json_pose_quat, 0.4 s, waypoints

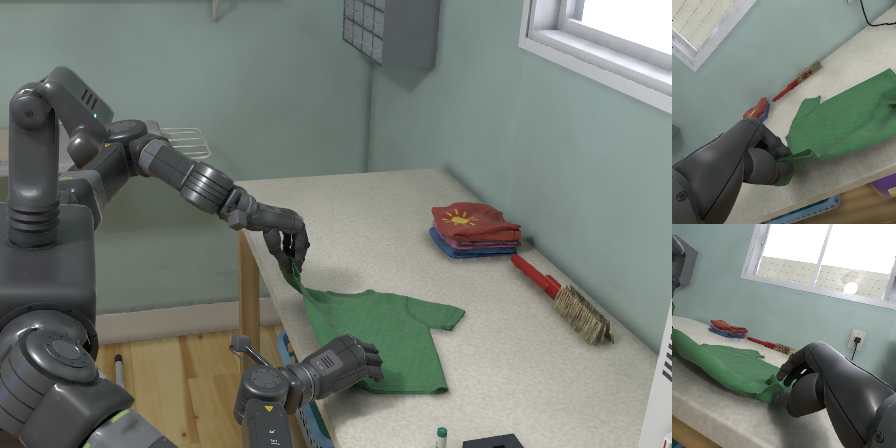R 494 10 896, 54 52 -66, 74 7 67, 12, tips 15 34 124, 21 61 125, 4 61 126, -13 60 122, -29 64 110. L 448 243 970, 26 2 -97, -96 -9 -26, 0, tips 14 -40 125, 22 -51 126, 4 -50 126, -12 -47 122, -28 -48 110. Base. Camera 131 -1046 1638, 27 88 -40, 96 -28 3
{"right": {"position": [0.494, 0.010, 0.896], "rotation": [0.067, 0.548, 0.727, 0.407], "gripper": 0.012, "thumb": [0.015, 0.034, 0.124], "index": [0.021, 0.061, 0.125], "middle": [0.004, 0.061, 0.126], "ring": [-0.013, 0.060, 0.122], "little": [-0.029, 0.064, 0.110]}, "left": {"position": [0.448, 0.243, 0.970], "rotation": [0.097, -0.732, 0.668, -0.089], "gripper": 0.000, "thumb": [0.014, -0.040, 0.125], "index": [0.022, -0.051, 0.126], "middle": [0.004, -0.050, 0.126], "ring": [-0.012, -0.047, 0.122], "little": [-0.028, -0.048, 0.110]}, "base": [0.000, 0.000, 0.000]}

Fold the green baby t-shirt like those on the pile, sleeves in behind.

{"right": {"position": [0.496, 0.010, 0.898], "gripper": 0.025, "thumb": [0.015, 0.026, 0.124], "index": [0.021, 0.067, 0.126], "middle": [0.004, 0.066, 0.126], "ring": [-0.012, 0.066, 0.121], "little": [-0.027, 0.069, 0.110]}, "left": {"thumb": [0.017, -0.060, 0.117], "index": [0.020, -0.038, 0.121], "middle": [0.005, -0.043, 0.123]}}
